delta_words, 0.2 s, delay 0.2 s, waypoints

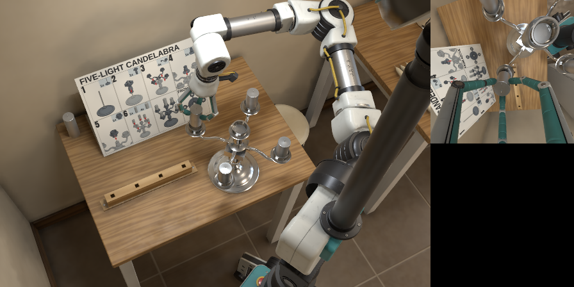R -6 1254 836, -13 99 8, -25 5 -97, 33, tips 0 -22 199, 20 12 199, -20 12 199. Base. Camera 1552, 3 86 50, 100 -4 0

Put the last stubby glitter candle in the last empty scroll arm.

R left 2 down 21 tipaway 0 close 15t500512496i485491495m516489494 B501500500
